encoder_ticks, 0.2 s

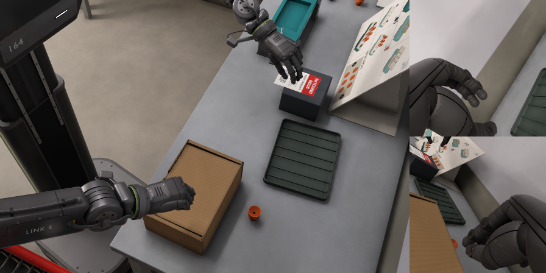R joints 68 45 -101 100 57 -6 13, 510 -38 166, 20 37 -91, 46 78 42, 0, tips 13 37 103, 21 42 106, 4 41 105, -8 35 49, -18 34 45. L joints 1 76 -34 103 -47 -12 110, 512 389 171, 53 -1 -85, -81 29 -51, 27, tips 13 -19 104, 20 -59 105, 6 -59 106, -8 -34 55, -18 -33 50. Torso joints 903. Base. Camera 797 -354 989, -34 46 -82, 80 60 0
2817,2556,904,3190,2694,1977,2192,0,13,37,103,21,42,106,4,41,105,-8,35,49,-18,34,45,2063,2918,1664,3222,1510,1909,3301,27,13,-19,104,20,-59,105,6,-59,106,-8,-34,55,-18,-33,50,903,0,0,2048

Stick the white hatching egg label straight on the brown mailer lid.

3074,2441,526,3095,2768,2225,2283,0,13,38,103,20,41,105,4,41,105,-9,35,50,-18,34,45,2076,2983,1617,3232,1601,1840,3307,27,13,-20,104,20,-59,105,5,-59,105,-8,-34,55,-17,-33,50,902,0,0,2048
